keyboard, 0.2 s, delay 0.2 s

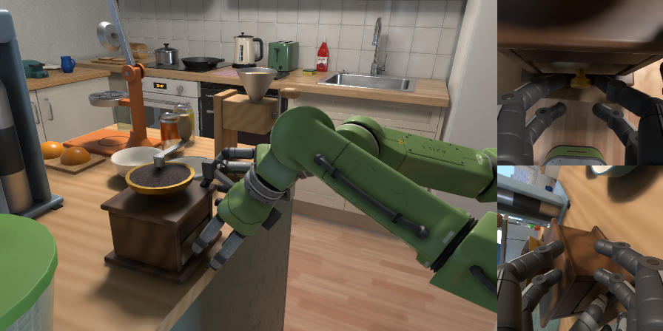R -52 294 593, -90 39 18, 43 86 29, 30, tips 18 -23 146, 18 23 146, -18 23 146, -18 -29 147. L -52 361 506, -49 84 24, 37 -5 93, 30, tips 19 23 146, 18 -23 147, -18 -23 146, -18 23 147. Camera 393, 1 39 92, 100 -2 0

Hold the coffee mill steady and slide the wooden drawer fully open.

L> x9 thumb 0 -2 0 index 0 2 0 middle 0 3 0 ring 0 -3 0
